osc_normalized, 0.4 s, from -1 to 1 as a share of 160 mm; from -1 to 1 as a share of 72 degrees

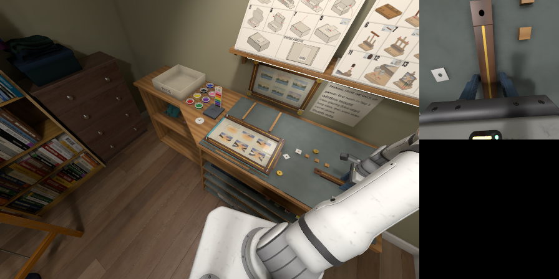R 452 -337 842, 0 0 -100, 96 -30 0, 44. Base. Camera -4 172 1526, 59 19 -78, 30 -95 0

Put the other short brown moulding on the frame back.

[-0.006, -0.001, -0.003, 0.000, 0.000, 0.000, 0.62, 0.000, 0.000, 0.000]
